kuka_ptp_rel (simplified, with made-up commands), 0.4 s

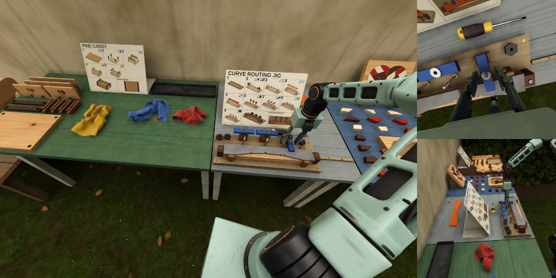R joints 42 55 46 93 -47 53 12, 558 -101 893, 0 0 -100, 18 -98 0, 46. Torso joints 400. Base. Camera -8 155 1529, 58 16 -80, 27 -96 0

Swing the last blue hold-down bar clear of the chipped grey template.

PTP_REL {A1 0.05, A2 -0.13, A3 0.11, A4 -0.07, A5 0.15, A6 0.20, A7 -0.11}
